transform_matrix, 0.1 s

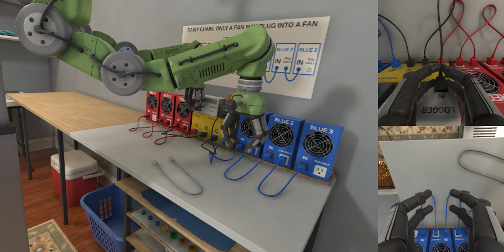R 366 -456 155, 9 0 -100, 0 100 0, 34, tips 19 -25 146, 18 25 146, -18 25 146, -18 -25 146. L 629 -59 167, 8 0 -100, 5 100 0, 0, tips 18 3 147, 18 -7 145, -18 -16 146, -18 16 146. Base. Camera -167 -702 344, 74 62 -26, 65 -75 9
right matrix: -0.996 -0.001 0.093 0.366 -0.001 1.000 0.003 -0.456 -0.093 0.003 -0.996 0.155; gripper: 0.034; thumb: 0.019 -0.025 0.146; index: 0.018 0.025 0.146; middle: -0.018 0.025 0.146; ring: -0.018 -0.025 0.146
left matrix: -0.996 0.047 0.076 0.629 0.047 0.999 -0.003 -0.059 -0.076 0.000 -0.997 0.167; gripper: 0.000; thumb: 0.018 0.003 0.147; index: 0.018 -0.007 0.145; middle: -0.018 -0.016 0.146; ring: -0.018 0.016 0.146
base: 0.000 0.000 0.000

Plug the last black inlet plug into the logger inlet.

right matrix: -0.996 -0.001 0.090 0.368 -0.001 1.000 0.003 -0.456 -0.090 0.003 -0.996 0.154; thumb: 0.019 -0.025 0.147; middle: -0.018 0.026 0.146
left matrix: -0.995 0.050 0.087 0.638 0.050 0.999 -0.004 -0.059 -0.087 0.000 -0.996 0.167; thumb: 0.018 -0.027 0.125; index: 0.018 0.031 0.117; middle: -0.018 0.025 0.120; ring: -0.018 -0.024 0.121
